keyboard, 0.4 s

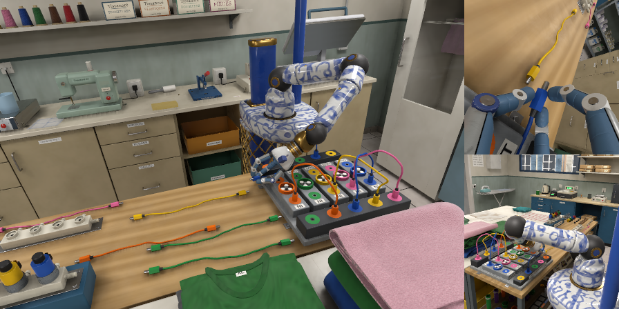R 54 553 827, -82 57 -12, -39 -38 84, 21, tips 0 -18 146, 16 8 145, -16 9 146. Base. Camera 612, -3 48 88, 100 7 0

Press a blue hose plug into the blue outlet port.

> x2 thumb 0 1 0
